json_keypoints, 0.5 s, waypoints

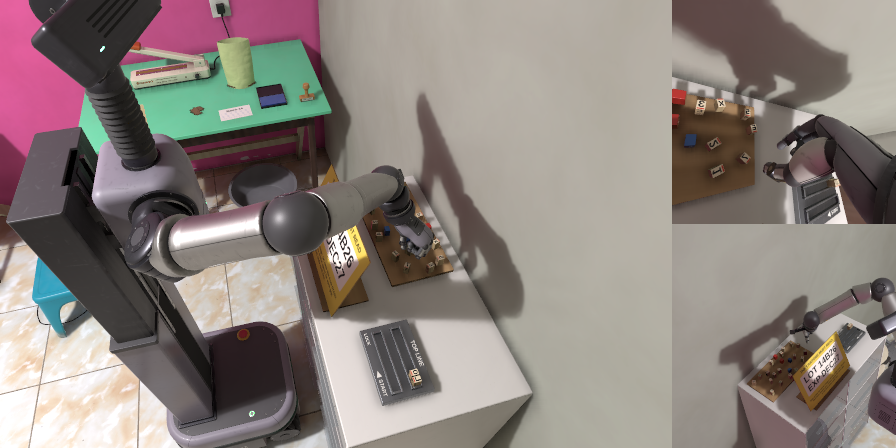R 550 -137 113, -10 11 -99, 74 -66 -14, 13, tips 13 22 105, 13 58 106, 5 36 62, -9 34 55. Base. Camera 264 -672 899, 14 63 -76, 97 -23 -2
{"arm": {"points": [561.8, -149.7, 231.7, 538.1, -126.2, 115.3, 562.5, -147.9, 110.6], "thumb": [12.8, 21.6, 104.7], "index": [12.8, 57.8, 105.8], "middle": [5.2, 36.4, 62.3], "ring": [-8.5, 33.8, 55.0]}, "base": [0.0, 0.0, 0.000]}

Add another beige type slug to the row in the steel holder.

{"arm": {"points": [527.9, 46.6, 191.1, 517.0, 84.3, 76.5, 525.9, 53.1, 70.2], "thumb": [12.8, 21.9, 104.7], "index": [12.4, 58.0, 105.7], "middle": [5.1, 36.5, 62.1], "ring": [-8.6, 33.7, 55.1]}, "base": [-0.2, 0.0, 0.000]}
